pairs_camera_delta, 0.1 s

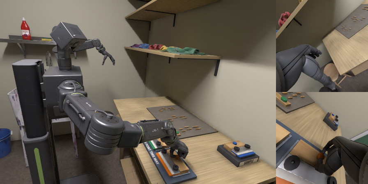R 192 318 710, -5 95 30, 98 -1 20, 8, tips 14 25 90, 15 52 92, 5 38 53, -9 35 47, -18 35 43. L -263 -249 1310, -6 95 31, -92 7 -39, 81, tips 13 10 103, 18 -89 104, 3 -90 105, -11 -90 102, -24 -88 86. Base. Camera 559, 6 -95 -31

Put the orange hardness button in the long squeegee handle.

R: position x=+0 y=+1 z=+1 grip=-8 thumb thumb_x=+0 thumb_y=+4 thumb_z=-1 index index_x=+1 index_y=-6 index_z=-3 middle middle_x=+0 middle_y=+0 middle_z=+0 ring ring_x=+0 ring_y=+0 ring_z=+0 little little_x=+1 little_y=-1 little_z=+1 | L: position x=+0 y=+0 z=+0 rotation rx=-0.1 ry=+0.0 rz=+0.0 | base forward=+0 left=+0 turn_left=+0.0
